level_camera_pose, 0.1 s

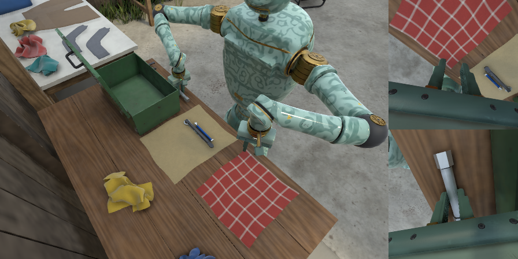R -93 842 876, 0 100 0, -81 0 -59, 18. L 186 665 396, 2 100 0, -93 2 37, 28. Base. Camera 863, -2 81 59, 100 2 0
R477710469500600500419500441018 L547666349502600500407502537028 B500500500

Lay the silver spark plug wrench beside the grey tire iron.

R477707468500600500419500441000
